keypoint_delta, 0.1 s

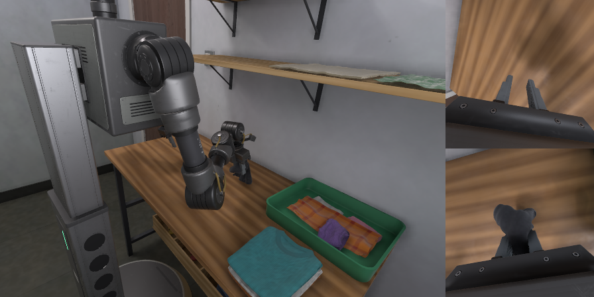R 104 514 911, 24 95 20, 66 -1 -75, 26. L -214 485 1116, 26 93 26, -51 36 -78, 30. Base. Camera 585, 2 41 91, 100 -5 0

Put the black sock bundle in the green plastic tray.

R514472497517496502511494509 L500500500 B500500500
